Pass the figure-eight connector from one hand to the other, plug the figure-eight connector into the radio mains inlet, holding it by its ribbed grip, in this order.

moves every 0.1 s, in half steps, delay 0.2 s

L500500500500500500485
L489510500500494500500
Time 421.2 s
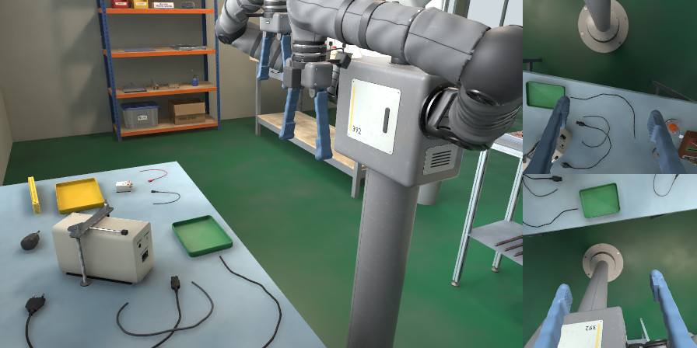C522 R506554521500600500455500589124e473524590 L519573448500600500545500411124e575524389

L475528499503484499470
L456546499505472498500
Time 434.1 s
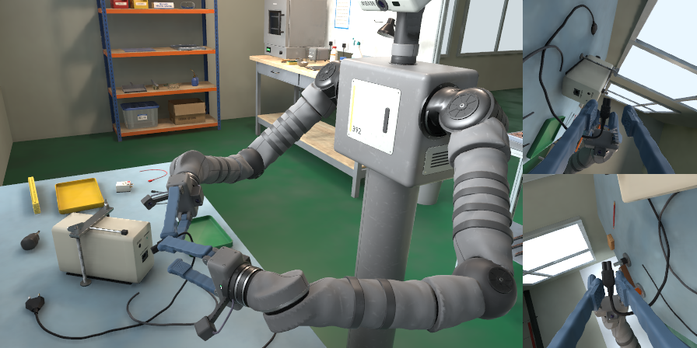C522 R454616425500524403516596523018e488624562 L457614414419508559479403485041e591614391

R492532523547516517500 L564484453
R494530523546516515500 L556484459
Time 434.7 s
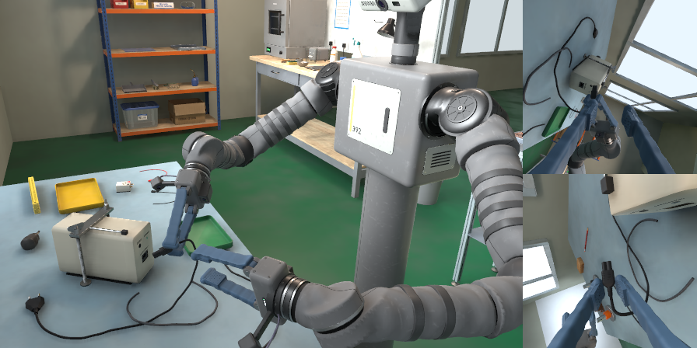C522 R453623431483556419509583555018e479613562 L473611402419508558479403485041e606609386

R495528526547516517500e456398463
R494528528548516515500e463394455
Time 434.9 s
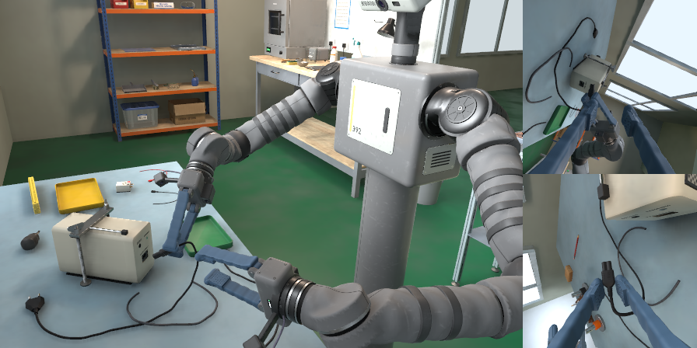C522 R453626432477564427508576564018e476608560 L474610402419508559479403485041e607609386

R492528527548516515500e471394447
R492528527548516515500e480394439
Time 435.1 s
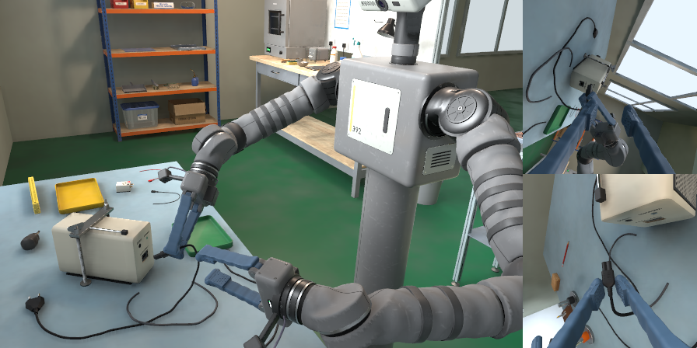C522 R453628434471572436507568573018e473601557 L474610401419508559479403485041e607609386

R493528525545516517500e489396432
R492526527545516517500e500400425
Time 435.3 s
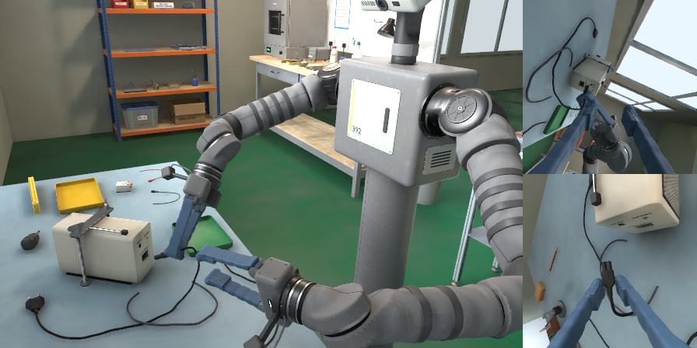C522 R452631436465578447508558581018e470593553 L474610401419508559479403485041e607609386

R494526528545516517500e509404418
R492524527548516515500e519410413
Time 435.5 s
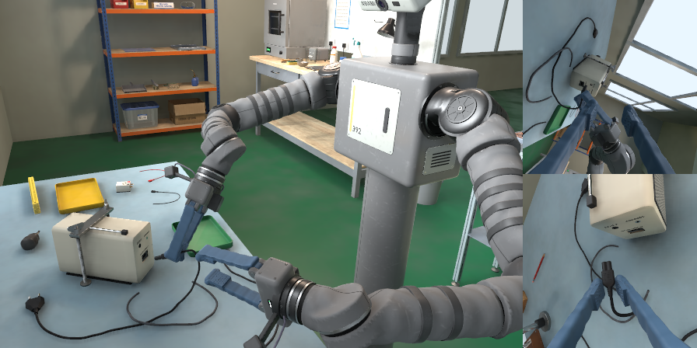C522 R451633438460582459509548587018e469585548 L474610401419508559479403485041e607609386

R490524528548516515500e530418407
R490522528548516515500e540428404
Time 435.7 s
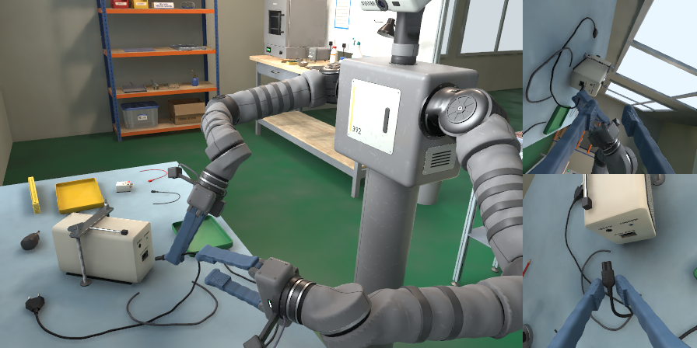C522 R451635440454584471511538592018e469577542 L474610401419508559479403485041e607609386

R488522527545516517500e548440403
R486520527545516517500e557452402
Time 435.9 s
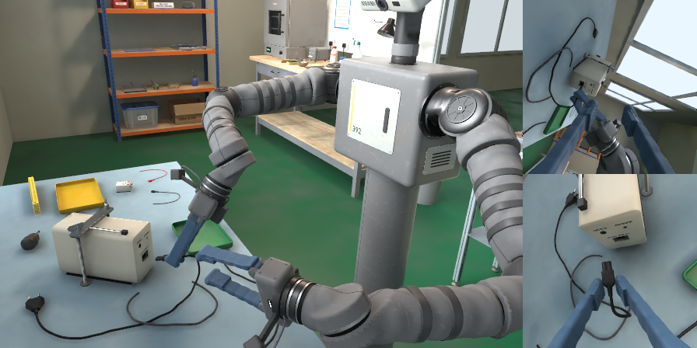C522 R450637442450585484513526596018e471570535 L474610401419508559479403485041e607609386

R480516525538512514500e554462417
R473512520524508509500e534476448
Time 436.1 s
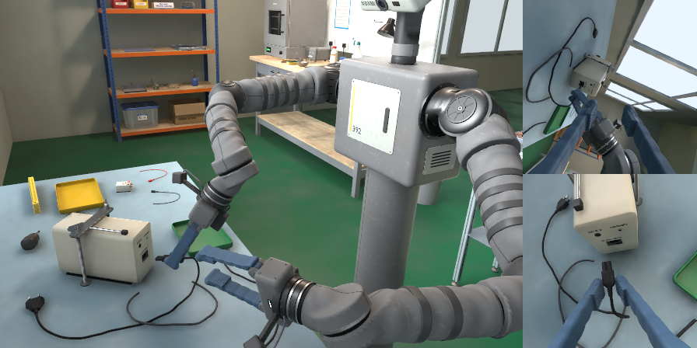C522 R449639445445584497516515598018e475565528 L474610401419508559479403485041e607609386

R470506517
R470504512
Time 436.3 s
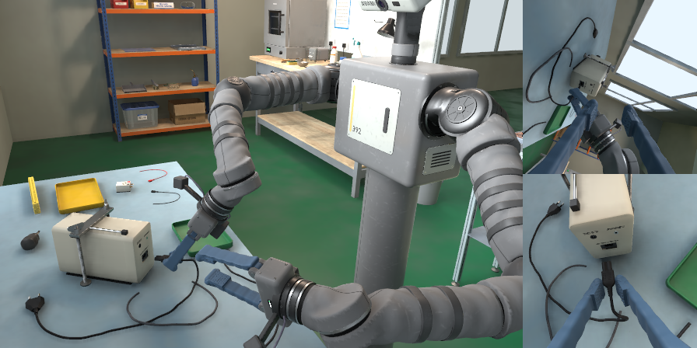C522 R448641447442581508520504598018e479562520 L474610401419508559479403485041e607609386

R476502508
hold
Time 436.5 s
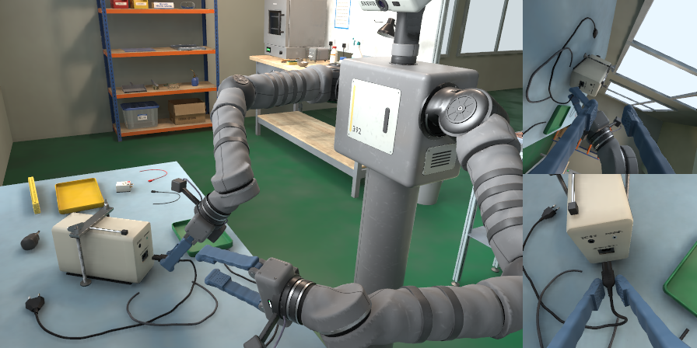C522 R446642448441579513521500598018e481560518 L474610401419508559479403485041e607609386

hold
hold
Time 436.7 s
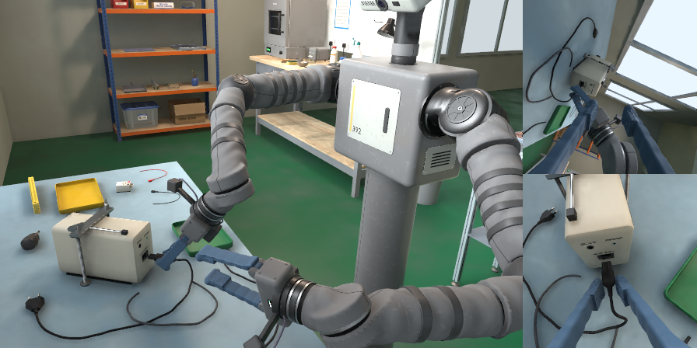C522 R443642449441579514522499598018e481560518 L474610401419508559479403485041e607609386

hold
R496502501
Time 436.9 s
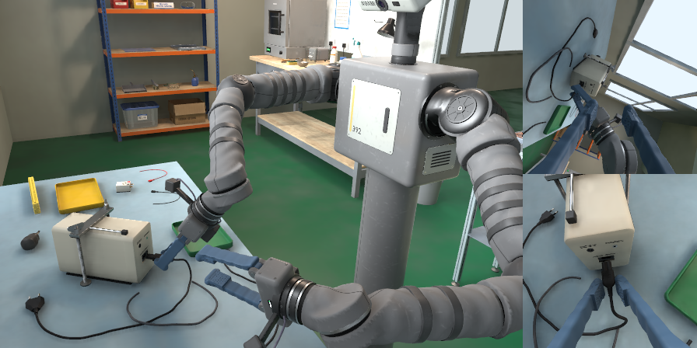C522 R443642449441579514521499598018e480561518 L474610401419508559479403485041e607609386

R491502501
R489502502
R489502502
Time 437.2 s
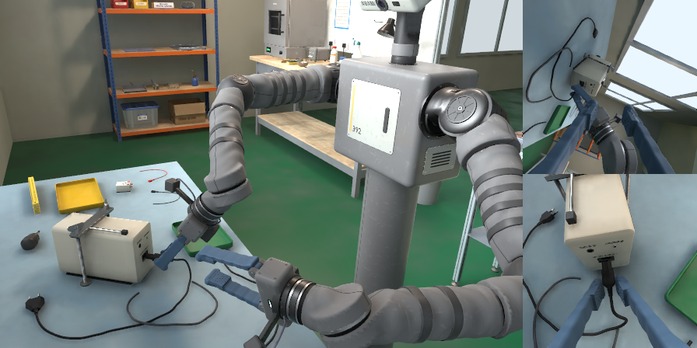C522 R443642449441579513521499598018e480561519 L474610401419508559479403485041e607609386

R489500502
R490500503
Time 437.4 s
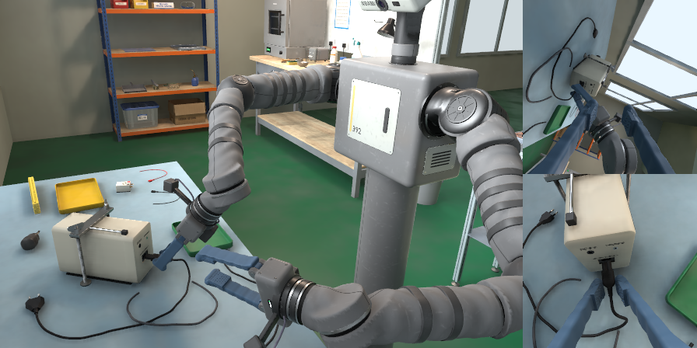C522 R442642449441579514522499598018e480561519 L474610401419508559479403485041e607609386

R490500503
R491500501
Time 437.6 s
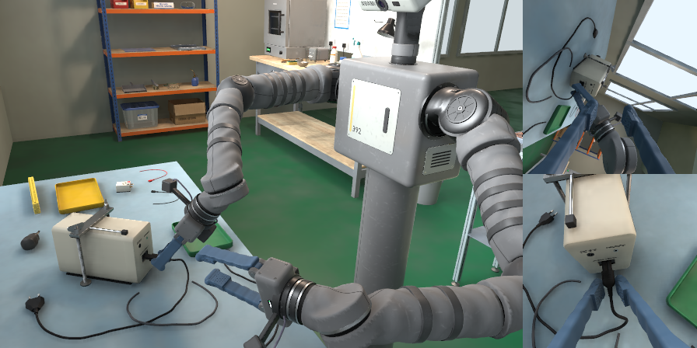C522 R441642449441579514522499598018e480561519 L474610401419508559479403485041e607609386

R493500502
hold
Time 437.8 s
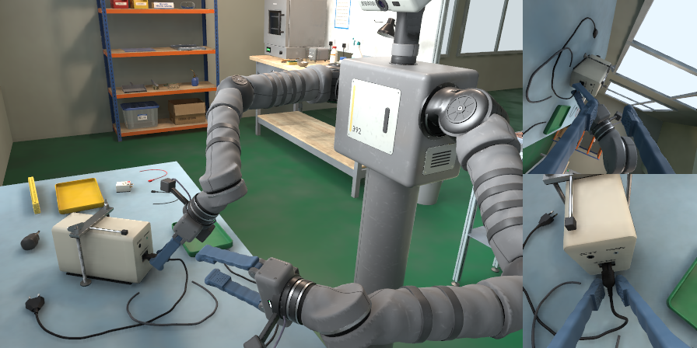C522 R440642450441579514522499598018e480561519 L474610401419508559479403485041e607609386

hold
R485500501
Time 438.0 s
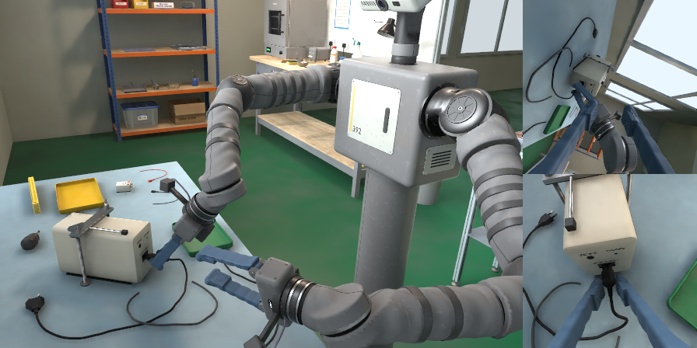C522 R440642450441579514522499598018e480561519 L475610401419508559479403485041e607609386

R477500504 L500500500
R471500504
R468500507
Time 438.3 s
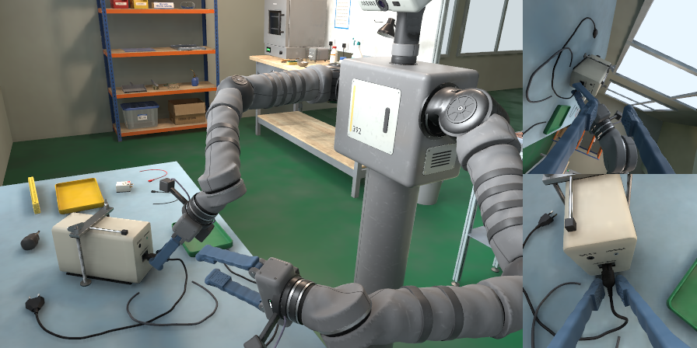C522 R440642450441580514522499598018e480561519 L475610401419508559479403485041e607609386

R470500506
R468500507
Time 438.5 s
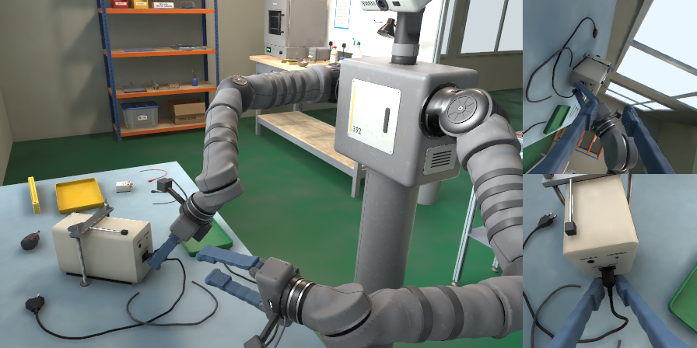C522 R438642450441580514522499598018e480561519 L475610401419508559479403485041e607609386

hold
hold
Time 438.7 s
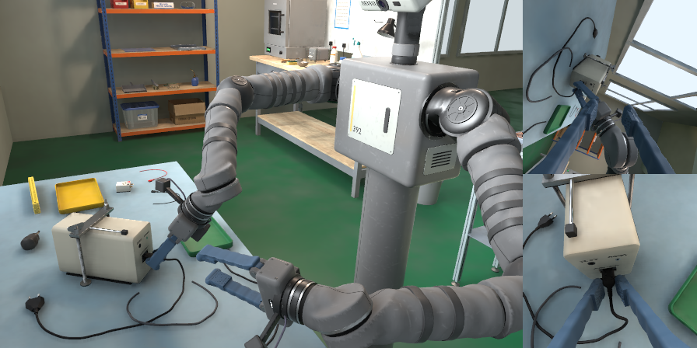C522 R438642450441580514521499598018e480561520 L475610401419508559479403485041e607609386

R483500505
R496500501
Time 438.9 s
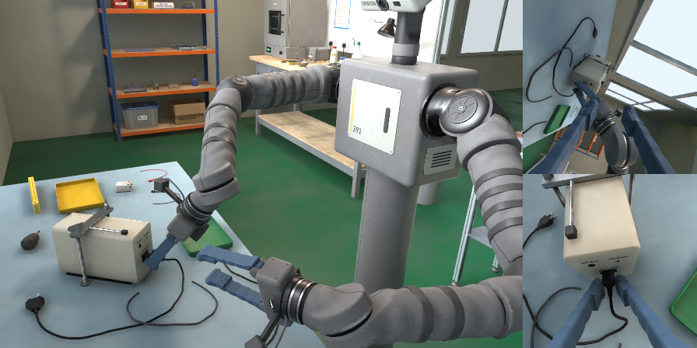C522 R437642450442580513521499598018e480562520 L475610401419508559479403485041e607609386

R500500500
R503500499
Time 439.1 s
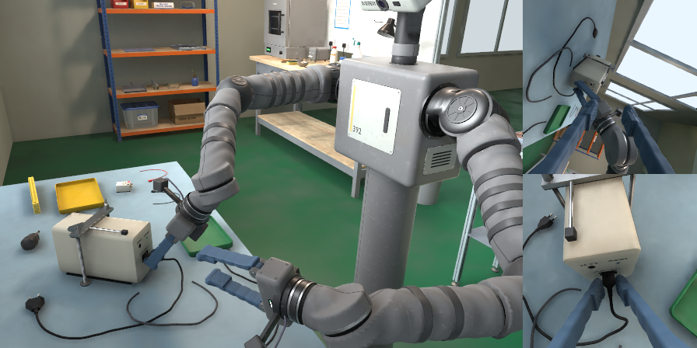C522 R437642450441580513521499598018e479562520 L475610401419508559479403485041e607609386

hold
hold
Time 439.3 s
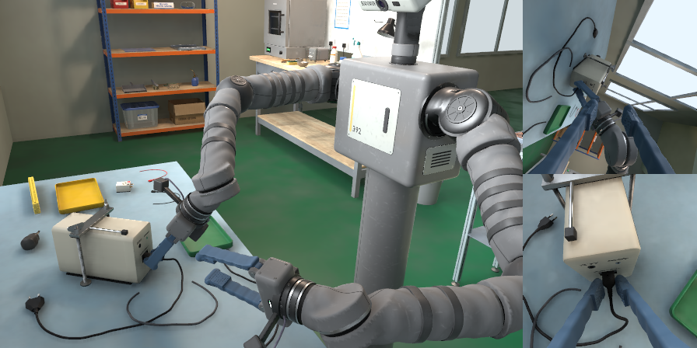C522 R437642450441580513521499598018e479561520 L474610401420508559479403485041e607609386

hold
L500500500
hold
R500500500
R497500501500500500526
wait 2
L500500500
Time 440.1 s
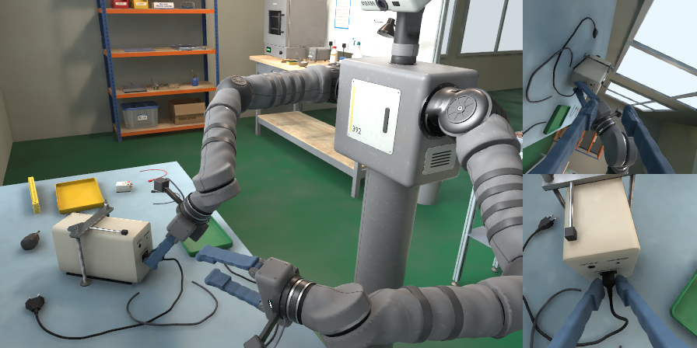C522 R437642450441579513521499598018e480561520 L474610401419508559479403485041e607609386

R500500500
hold
